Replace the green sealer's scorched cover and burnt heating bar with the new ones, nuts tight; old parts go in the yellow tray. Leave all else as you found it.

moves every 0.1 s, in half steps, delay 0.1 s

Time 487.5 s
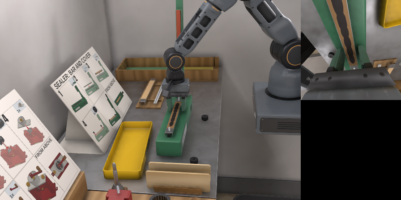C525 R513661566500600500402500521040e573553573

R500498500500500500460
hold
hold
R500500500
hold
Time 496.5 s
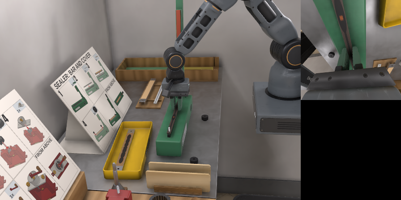C525 R513660566500600500402500522013e574552573

R498472499
R486472492
R471472481
R450476465500498500500
R432480450500496500500
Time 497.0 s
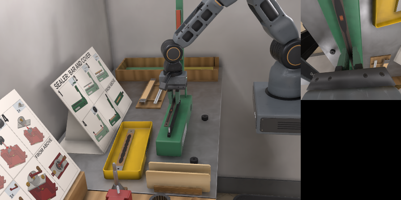C525 R510652564500600500402500522013e576551572

R418488439500494500500
R412494437500494500500
R412504437497494501500
R419512442497496501500
R432520452499496502500
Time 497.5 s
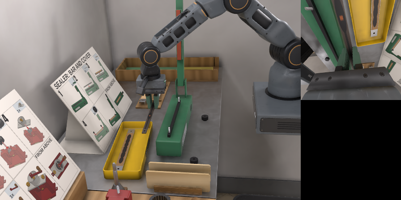C525 R486650547501600500401501517013e560567564

R447526461
R465530476
R482528487
R494516495
R498504499
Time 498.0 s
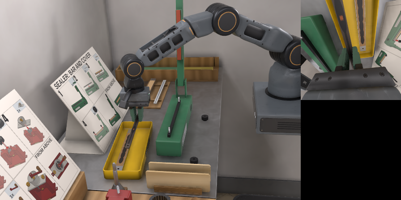C525 R476656540500600500401500515013e553578560

hold
hold
R500518500
R500536500
R500558500
